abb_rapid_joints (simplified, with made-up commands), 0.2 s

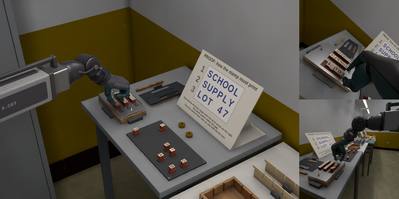R joints -22 86 42 -9 -49 18, 639 234 74, 0 2 -100, 99 15 0, 6, tips 15 28 121, 16 63 122, 6 36 85, -8 31 77, -18 32 70. Torso joints 693. Base. Camera 237 -1026 963, 32 76 -56, 91 -41 -4
MoveAbsJ [-22.1,85.7,42.3,-9.3,-49.5,17.7], v10, fine, tool0;
g_MoveTo 6.2;
Set_thumb [15.4,28.3,121.4];
Set_index [15.8,63.3,122.4];
Set_middle [6.5,35.7,85.4];
Set_ring [-8.3,31.2,77.5];
Set_little [-17.9,32.0,69.8];
Set_torso [692.7];
Set_base [0.0,0.0,0.0];

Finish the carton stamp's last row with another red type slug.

MoveAbsJ [-16.4,85.7,38.1,-5.4,-49.0,10.2], v300, fine, tool0;
g_MoveTo 9.2;
Set_thumb [15.4,27.8,122.1];
Set_index [14.9,67.8,122.8];
Set_middle [6.5,36.2,87.2];
Set_ring [-9.3,31.2,78.1];
Set_little [-18.0,32.1,71.3];
